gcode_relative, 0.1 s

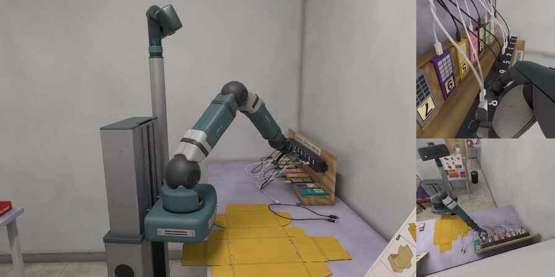R 527 551 170, 77 11 -63, -13 99 1, 5, tips 18 32 107, 18 60 108, 6 45 63. Base. Camera 264 -845 580, -14 97 -20, 99 14 -3

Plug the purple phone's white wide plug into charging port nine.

G91 G1 X7.5 Y1.1 Z-6.7 A-0.2 B0.0 C-0.3 S0.0
